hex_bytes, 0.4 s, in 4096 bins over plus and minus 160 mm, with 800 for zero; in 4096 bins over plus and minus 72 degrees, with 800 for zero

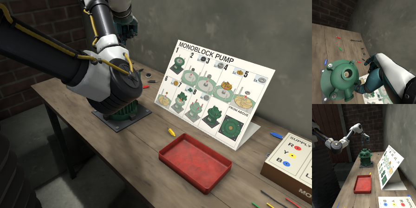R -124 292 797, -2 100 -3, 2 3 100, 49, tips 16 3 125, 15 89 124, 6 44 74, -10 40 66, -21 39 60. Base. Camera 592, -1 57 82, 100 1 0

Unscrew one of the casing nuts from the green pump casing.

74A7ED8E4820823A2E9687F683279F8027AC77B800800800800800800800800800800800800
